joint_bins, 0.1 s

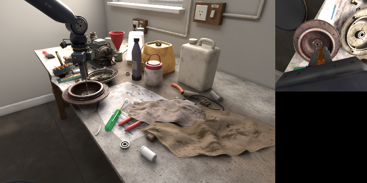R joints -5 57 74 0 49 43, 583 48 121, 0 0 -100, 62 79 0, 19. Torso joints 570. Base. Camera 348 -702 461, 50 71 -49, 82 -58 0

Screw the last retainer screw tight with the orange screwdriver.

128 128 127 128 129 173 0 128 128 128 128
